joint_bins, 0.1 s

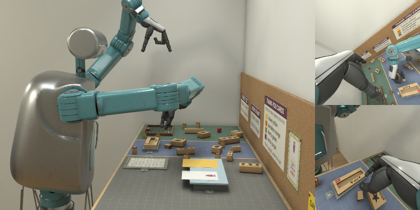R joints 109 10 -92 70 135 -76 -39, 464 45 947, -37 -8 -93, -19 98 -1, 14, tips 15 26 124, 15 67 125, 6 44 74. L joints 147 22 -68 86 95 -115 66, 441 99 1275, 0 0 -100, -100 0 0, 72, tips 15 12 123, 16 -106 124, 6 -43 74. Torso joints 192. Base. Camera 183 -1416 1276, 17 97 -16, 99 -17 0

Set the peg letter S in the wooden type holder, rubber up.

128 143 124 142 128 147 153 37 128 128 128 128 128 128 128 128 128 128 128 128 128 128 128 128 190 128 128 128 128 128 128 128 128 128 128 128 128 128
